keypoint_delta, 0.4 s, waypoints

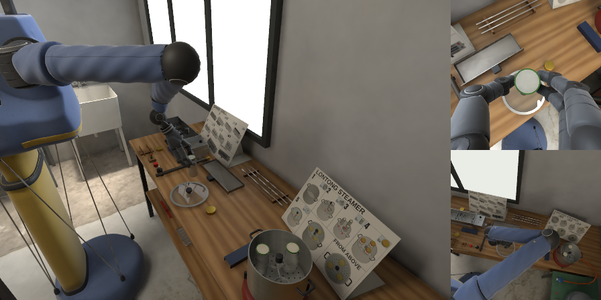R -179 688 1055, 49 87 -4, -8 0 -100, 37, tips 0 -30 176, 15 29 178, -15 30 178. Base. Camera 916, -1 51 86, 100 1 0

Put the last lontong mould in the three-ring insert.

R579470401504499450484498485t500508497i500493498m500494498 B500500500
